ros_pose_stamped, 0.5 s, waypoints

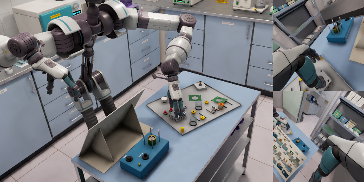R 447 -499 465, -1 1 -100, 94 35 0, 119, tips 21 -14 152, 30 130 154, 6 130 155. L 595 89 91, 0 0 -100, -86 51 0, 79, tips 21 -8 153, 34 -108 155, 9 -108 155. Base. Camera 1390 -997 1075, -60 60 -53, 74 67 -8
right_pose: {position: {x: 0.4472, y: -0.4988, z: 0.4646}, orientation: {x: -0.570, y: -0.822, z: -0.002, w: 0.005}}
right_gripper: {position: 0.1190}
right_thumb: {thumb_x: 0.0213, thumb_y: -0.0136, thumb_z: 0.1519}
right_index: {index_x: 0.0299, index_y: 0.1296, index_z: 0.1536}
right_middle: {middle_x: 0.0058, middle_y: 0.1303, middle_z: 0.1545}
left_pose: {position: {x: 0.5951, y: 0.0895, z: 0.0911}, orientation: {x: 0.495, y: -0.869, z: 0.001, w: 0.000}}
left_gripper: {position: 0.0794}
left_thumb: {thumb_x: 0.0215, thumb_y: -0.0080, thumb_z: 0.1534}
left_index: {index_x: 0.0341, index_y: -0.1075, index_z: 0.1548}
left_middle: {middle_x: 0.0086, middle_y: -0.1081, middle_z: 0.1547}
base: {forward: 0.0000, left: 0.0000, turn_left: 0.000}

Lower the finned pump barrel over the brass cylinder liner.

right_pose: {position: {x: 0.4472, y: -0.4989, z: 0.4647}, orientation: {x: -0.570, y: -0.821, z: -0.002, w: 0.005}}
right_thumb: {thumb_x: 0.0212, thumb_y: -0.0135, thumb_z: 0.1519}
right_index: {index_x: 0.0300, index_y: 0.1295, index_z: 0.1536}
right_middle: {middle_x: 0.0057, middle_y: 0.1302, middle_z: 0.1545}
left_pose: {position: {x: 0.5877, y: 0.1283, z: 0.0675}, orientation: {x: 0.639, y: -0.769, z: 0.000, w: -0.003}}
left_gripper: {position: 0.0797}
left_thumb: {thumb_x: 0.0215, thumb_y: -0.0081, thumb_z: 0.1533}
left_index: {index_x: 0.0341, index_y: -0.1077, index_z: 0.1548}
left_middle: {middle_x: 0.0086, middle_y: -0.1082, middle_z: 0.1547}
base: {forward: 0.0000, left: 0.0002, turn_left: 0.000}
